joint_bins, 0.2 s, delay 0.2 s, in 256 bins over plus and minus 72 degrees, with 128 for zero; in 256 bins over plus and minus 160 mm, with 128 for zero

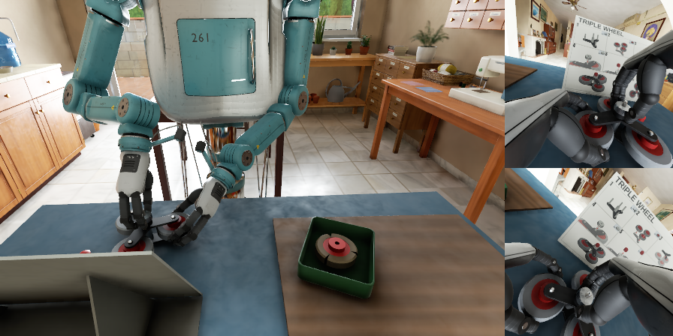R joints 12 28 -40 111 -3 -78 56, 418 -187 70, 0 -1 -100, 98 -18 0, 32, tips 13 23 124, 24 69 125, 6 71 125. L joints 9 -2 -45 72 -8 -15 80, 405 -128 27, 9 -82 -57, -99 -12 1, 72, tips 14 -5 125, 24 -91 126, 6 -92 125. Torso joints 415. Base. Camera 904 -17 437, -87 12 -48, 14 99 -1

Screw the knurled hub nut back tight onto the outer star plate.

142 140 115 120 166 150 85 98 128 128 128 128 129 128 128 128 128 128 128 128 128 128 128 128 150 128 128 128 128 128 128 128 128 128 128 128 128 128
